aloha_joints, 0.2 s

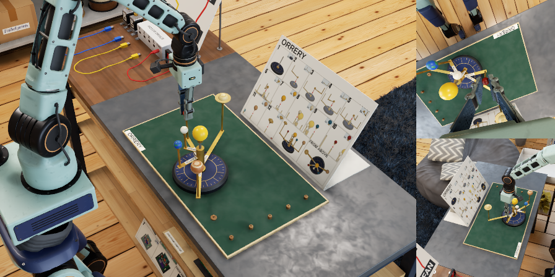R joints -23 22 -19 114 11 45 6, 462 59 183, 1 2 -100, 14 99 2, 17. Torso joints 410. Base. Camera -186 -1033 1242, 41 61 -68, 84 -55 1
[-0.407, 0.389, -0.332, 1.988, 0.197, 0.785, 0.101, 0.12, 0.410, 0.000, 0.000, 0.000]

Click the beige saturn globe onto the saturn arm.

[-0.432, 0.391, -0.342, 1.985, 0.175, 0.789, 0.133, 0.25, 0.409, 0.000, 0.000, 0.000]
